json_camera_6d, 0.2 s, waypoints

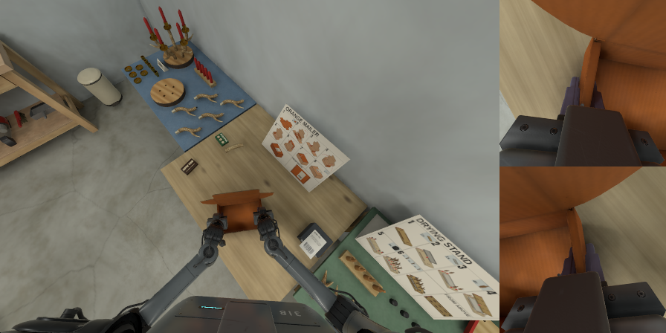R 61 238 911, -6 -11 99, 99 -12 4, 13. L -162 268 905, -6 -9 99, 99 -12 5, 14. Base. Camera 965, 0 -36 -93
{"right": {"position": [0.061, 0.238, 0.911], "rotation": [-0.114, -0.987, -0.115, 0.992, -0.120, 0.043], "gripper": 0.013}, "left": {"position": [-0.162, 0.268, 0.905], "rotation": [-0.113, -0.989, -0.098, 0.992, -0.118, 0.048], "gripper": 0.014}, "base": [0.000, 0.000, 0.000]}

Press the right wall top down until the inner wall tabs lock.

{"right": {"position": [0.060, 0.241, 0.916], "rotation": [-0.114, -0.987, -0.115, 0.992, -0.120, 0.043], "gripper": 0.009}, "left": {"position": [-0.162, 0.270, 0.910], "rotation": [-0.112, -0.987, -0.119, 0.992, -0.118, 0.048], "gripper": 0.011}, "base": [0.000, 0.000, 0.000]}
